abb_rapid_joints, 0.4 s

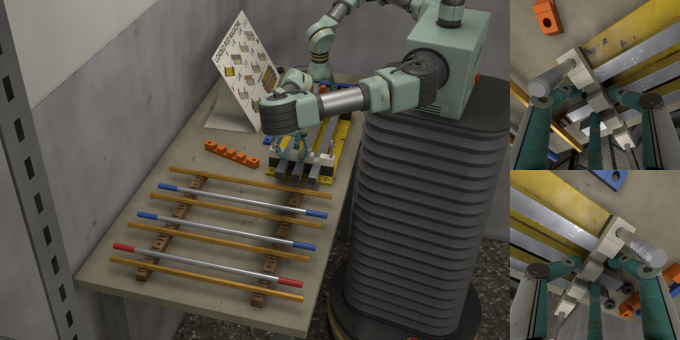R joints 95 34 -113 113 -118 83 -45, 434 -149 57, -2 -1 -100, 19 -98 0, 46, tips 0 -32 146, 27 15 146, -27 15 147. L joints 86 47 -103 128 -131 94 -26, 378 200 57, 0 0 -100, 17 -99 0, 46, tips 0 31 147, 27 -15 147, -27 -15 146. Torso joints 390. Base. Camera -200 1649 1119, 36 -73 -58, -90 -44 0
T_ROB_R: MoveAbsJ [94.6,33.7,-113.5,113.3,-117.7,82.9,-45.3], vmax, fine, tool0;
T_ROB_R: g_MoveTo 46.5;
T_ROB_R: Set_thumb [0.0,-31.8,146.5];
T_ROB_R: Set_index [26.9,15.4,146.4];
T_ROB_R: Set_middle [-26.7,15.5,147.0];
T_ROB_L: MoveAbsJ [85.6,47.3,-103.2,128.0,-130.9,94.3,-26.3], vmax, fine, tool0;
T_ROB_L: g_MoveTo 45.9;
T_ROB_L: Set_thumb [0.0,31.4,146.8];
T_ROB_L: Set_index [26.7,-15.2,146.7];
T_ROB_L: Set_middle [-26.6,-15.3,146.3];
Set_torso [389.7];
Set_base [0.0,0.0,0.0];

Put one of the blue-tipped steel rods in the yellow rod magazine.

T_ROB_R: MoveAbsJ [99.5,36.2,-112.1,117.0,-115.4,86.3,-44.6], vmax, fine, tool0;
T_ROB_R: Set_thumb [0.0,-31.0,146.6];
T_ROB_R: Set_index [27.1,15.7,146.4];
T_ROB_R: Set_middle [-27.0,15.8,146.9];
T_ROB_L: MoveAbsJ [90.1,50.5,-101.9,128.7,-126.6,96.6,-30.6], vmax, fine, tool0;
T_ROB_L: g_MoveTo 37.3;
T_ROB_L: Set_thumb [0.0,26.5,146.8];
T_ROB_L: Set_index [22.8,-13.2,146.7];
T_ROB_L: Set_middle [-22.9,-13.4,146.3];
Set_base [0.0,-0.1,0.0];
